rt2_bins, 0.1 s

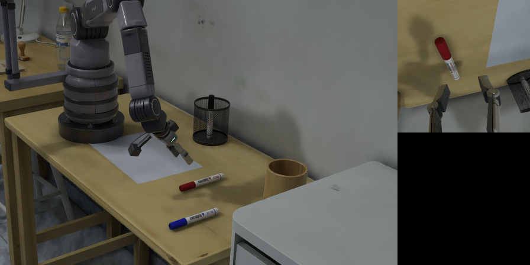R 454 14 93, -7 61 -79, -100 -7 3, 42. Camera 1698 -910 820, -72 57 -39, 60 80 4

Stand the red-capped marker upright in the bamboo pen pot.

0 130 125 127 127 127 124 138
